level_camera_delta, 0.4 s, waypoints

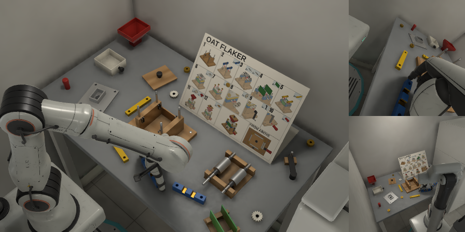R -102 1227 752, 0 100 1, -48 -1 88, 90, tips 22 -9 176, 22 142 178, 9 62 105, -14 57 94, -30 56 85. Base. Camera 2101, -1 78 63, 100 2 0

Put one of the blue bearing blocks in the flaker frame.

R500500500500500500486t499512500i499491500m500500501r500500500l500500500 B500500500
